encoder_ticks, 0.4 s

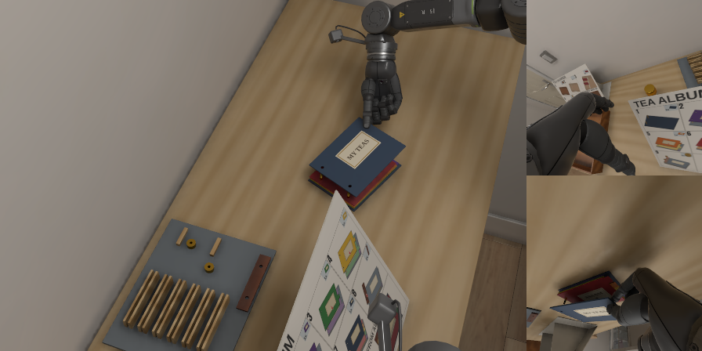R joints 23 91 -46 62 -33 87 -101, 334 -550 63, 38 91 -15, -29 -4 -96, 0, tips 15 42 124, 16 53 125, 7 45 63, -10 43 56, -22 42 51. L joints 90 27 -45 86 50 -106 38, 587 171 318, 0 0 -100, -100 0 0, 96, tips 15 12 123, 21 -106 124, 4 -106 125, -13 -107 122, -28 -104 102. Torso joints 244. Base. Camera 649 405 1116, -6 -63 -78, -99 13 -2
2306,3084,1525,2749,1673,3044,895,0,15,42,124,16,53,125,7,45,63,-10,43,56,-22,42,51,3076,2352,1539,3023,2622,840,2484,96,15,12,123,21,-106,124,4,-106,125,-13,-107,122,-28,-104,102,244,0,0,2048

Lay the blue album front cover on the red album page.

2321,3058,1538,2745,1605,3047,941,0,22,74,107,23,20,106,7,45,63,-10,43,55,-22,42,51,3076,2353,1539,3023,2622,840,2484,96,15,12,123,21,-106,124,4,-106,125,-13,-107,122,-28,-104,102,244,0,0,2048
